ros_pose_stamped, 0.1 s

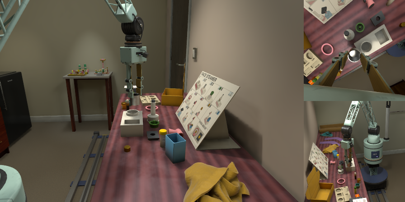R 634 -431 163, 2 -1 -100, -74 67 -2, 53. Base. Camera -388 -441 423, 95 -8 -29, -8 -100 0
pose: {position: {x: 0.6342, y: -0.4310, z: 0.1627}, orientation: {x: -0.407, y: 0.913, z: -0.009, w: 0.009}}
gripper: {position: 0.0534}
base: {forward: 0.0000, left: 0.0000, turn_left: 0.000}

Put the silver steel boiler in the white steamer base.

pose: {position: {x: 0.5888, y: -0.4223, z: 0.1657}, orientation: {x: -0.447, y: 0.895, z: -0.001, w: 0.003}}
gripper: {position: 0.0437}
base: {forward: 0.0001, left: 0.0000, turn_left: 0.000}
